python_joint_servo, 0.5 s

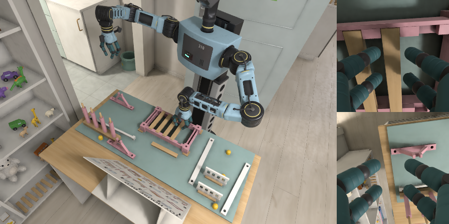R joints 103 74 -81 107 100 -109 -64, 423 -355 318, 1 0 -100, -15 99 0, 27, tips 19 -22 131, 19 21 131, -19 21 131, -19 -22 131. L joints 68 51 -91 129 67 -84 0, 336 137 69, 0 -1 -100, -19 98 -1, 27, tips 19 21 131, 19 -22 131, -19 -22 131, -19 21 131. Torso joints 698. Base. Camera 927 570 961, -50 -45 -74, -71 70 5
right.servo_j([1.796, 1.297, -1.411, 1.862, 1.741, -1.903, -1.123])
right.gripper.move(0.027)
right.move_thumb(0.019, -0.022, 0.131)
right.move_index(0.019, 0.021, 0.131)
right.move_middle(-0.019, 0.021, 0.131)
right.move_ring(-0.019, -0.022, 0.131)
left.servo_j([1.179, 0.891, -1.595, 2.246, 1.167, -1.459, -0.002])
left.gripper.move(0.027)
left.move_thumb(0.019, 0.021, 0.131)
left.move_index(0.019, -0.022, 0.131)
left.move_middle(-0.019, -0.022, 0.131)
left.move_ring(-0.019, 0.021, 0.131)
torso.move(0.698)
base.move(0.000, 0.000, 0.000)

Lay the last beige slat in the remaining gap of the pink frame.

right.servo_j([1.797, 1.296, -1.410, 1.861, 1.742, -1.905, -1.123])
right.move_thumb(0.019, -0.021, 0.130)
right.move_ring(-0.019, -0.022, 0.130)
left.servo_j([1.351, 0.873, -1.544, 2.027, 1.381, -1.497, -0.934])
left.move_ring(-0.019, 0.022, 0.131)
